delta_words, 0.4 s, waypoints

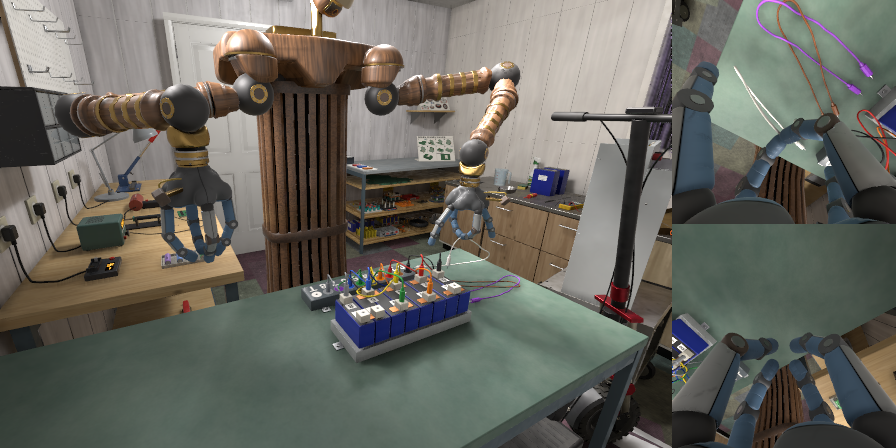R -274 280 631, 0 100 0, -61 0 79, 30, tips 0 -25 179, 25 0 179, 0 25 179, -24 0 179. L 428 402 1022, 0 100 -1, 28 -1 -96, 0, tips 0 6 164, 120 0 176, 0 -9 164, -116 0 177. Base. Camera 529, 0 33 94, 100 -1 0

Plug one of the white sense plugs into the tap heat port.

R right 1 tipaway 0 open 1t500500500i500500500m500500501r500500500 L right 50 down 20 near 10 tipaway 1t500489491i500500500m500518486r500500500 B500500500
